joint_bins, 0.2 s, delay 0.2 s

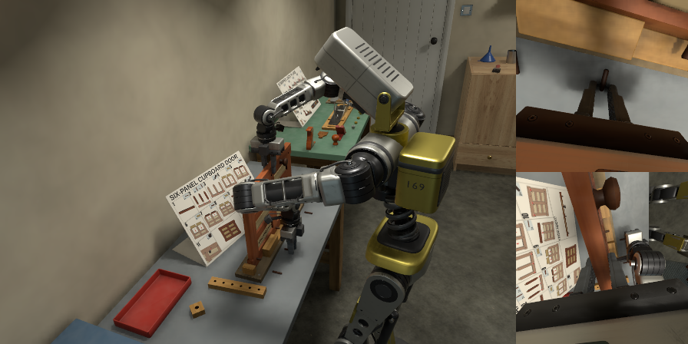R joints 111 7 -109 81 -66 78 -34, 453 18 303, 0 0 -100, -98 -21 0, 22. L joints 76 20 -122 100 67 -57 103, 341 68 14, 0 0 -100, 21 -98 0, 21. Torso joints 470. Base. Camera -253 991 947, 54 -69 -48, -81 -57 -9

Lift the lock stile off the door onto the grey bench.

129 128 129 127 129 130 128 0 128 128 128 128 128 128 128 47 128 128 128 128
